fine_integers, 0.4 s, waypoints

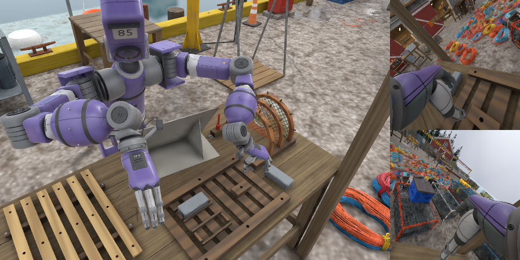R 632 -243 385, 25 -10 -96, 93 -26 27, 96, tips 15 -12 123, 21 106 124, 4 106 125, -13 107 122. L 570 254 126, -3 2 -100, -52 -86 0, 63, tips 15 -7 124, 23 -86 126, 6 -86 125, -10 -41 66. Base. Camera 1006 -425 962, -59 49 -64, 62 78 2
63242,-24275,38452,23128,17528,2128,9600,1507,-1207,12306,2109,10568,12423,397,10636,12531,-1253,10674,12161,56999,25383,12602,-30200,8394,526,6349,1487,-736,12434,2348,-8575,12576,609,-8595,12544,-994,-4061,6553,0,0,0

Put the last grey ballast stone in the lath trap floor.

63246,-24292,38481,23129,17526,2125,9600,1492,-1200,12307,2112,10562,12425,393,10631,12533,-1256,10666,12164,60369,37395,10677,-31314,1186,343,6313,1503,-781,12508,2345,-8594,12576,606,-8613,12546,-992,-4061,6562,1,15,0
